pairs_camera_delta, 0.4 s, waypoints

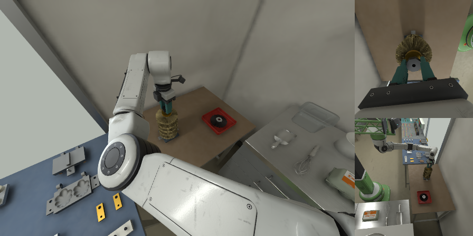R -56 -48 584, 1 64 77, 65 58 -49, 34. Base. Head -31 50. Camera 648, 0 -64 -77

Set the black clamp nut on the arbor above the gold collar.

position x=+0 y=+4 z=+6 rotation rx=+0.0 ry=-0.1 rz=+0.1 grip=-33 | base forward=+0 left=+0 turn_left=+0.0
